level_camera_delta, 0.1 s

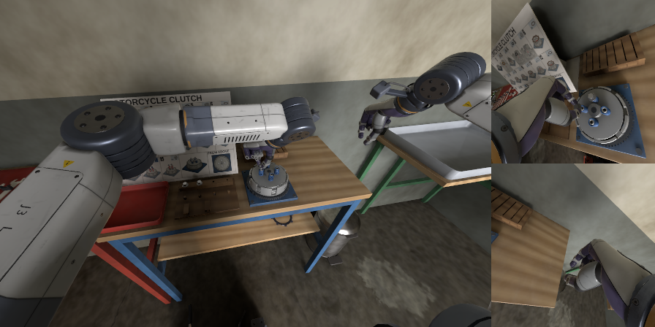R 368 285 453, 0 100 0, 3 0 100, 10, tips 15 29 124, 15 64 125, 6 44 74, -10 40 66, -21 39 60. L 49 358 416, 0 100 0, 61 0 -79, 1, tips 16 -35 124, 16 -57 125, 6 -46 63, -10 -43 56, -22 -42 51. Base. Camera 1308, 0 65 76, 100 0 0

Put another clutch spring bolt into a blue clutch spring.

R500500500500500500499t500500500i500500500m500500500r500500500l500500500 L501499501500500500499t500490497i502510496m500501500r500500500l500500500
